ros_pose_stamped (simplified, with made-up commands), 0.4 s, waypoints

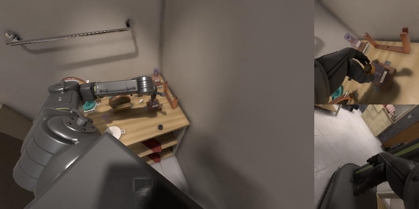R -6 -240 553, -3 13 -99, -93 35 7, 81, tips 13 -10 103, 18 89 104, 3 90 105, -11 90 102, -24 88 86. L 470 321 861, 0 0 -100, -90 -43 0, 35, tips 13 -16 105, 20 -63 106, 5 -63 105, -9 -34 54, -18 -33 49. Base. Head 35 51. Camera 113 44 1361, 51 36 -78, 57 -82 0
right_pose: {position: {x: -0.0063, y: -0.2400, z: 0.5525}, orientation: {x: -0.567, y: 0.821, z: 0.061, w: 0.024}}
right_gripper: {position: 0.0806}
right_thumb: {thumb_x: 0.0126, thumb_y: -0.0104, thumb_z: 0.1033}
right_index: {index_x: 0.0177, index_y: 0.0890, index_z: 0.1043}
right_middle: {middle_x: 0.0033, middle_y: 0.0896, middle_z: 0.1053}
right_ring: {ring_x: -0.0105, ring_y: 0.0899, ring_z: 0.1022}
right_little: {little_x: -0.0236, little_y: 0.0879, little_z: 0.0857}
left_pose: {position: {x: 0.4702, y: 0.3206, z: 0.8606}, orientation: {x: 0.846, y: -0.534, z: 0.003, w: 0.001}}
left_gripper: {position: 0.0346}
left_thumb: {thumb_x: 0.0127, thumb_y: -0.0159, thumb_z: 0.1045}
left_index: {index_x: 0.0197, index_y: -0.0631, index_z: 0.1055}
left_middle: {middle_x: 0.0049, middle_y: -0.0631, middle_z: 0.1054}
left_ring: {ring_x: -0.0085, ring_y: -0.0340, ring_z: 0.0543}
left_little: {little_x: -0.0183, little_y: -0.0331, little_z: 0.0492}
base: {forward: 0.0000, left: 0.0000, turn_left: 0.000}
head: {pan: 0.611, tilt: 0.898}

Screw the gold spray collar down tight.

right_pose: {position: {x: -0.0063, y: -0.2399, z: 0.5526}, orientation: {x: -0.567, y: 0.821, z: 0.062, w: 0.024}}
left_pose: {position: {x: 0.4707, y: 0.3184, z: 0.8604}, orientation: {x: 0.908, y: -0.419, z: 0.000, w: 0.003}}
left_gripper: {position: 0.0345}
left_thumb: {thumb_x: 0.0130, thumb_y: -0.0161, thumb_z: 0.1045}
left_index: {index_x: 0.0197, index_y: -0.0629, index_z: 0.1055}
left_middle: {middle_x: 0.0049, middle_y: -0.0636, middle_z: 0.1055}
left_ring: {ring_x: -0.0086, ring_y: -0.0340, ring_z: 0.0550}
left_little: {little_x: -0.0177, little_y: -0.0331, little_z: 0.0499}
head: {pan: 0.609, tilt: 0.898}
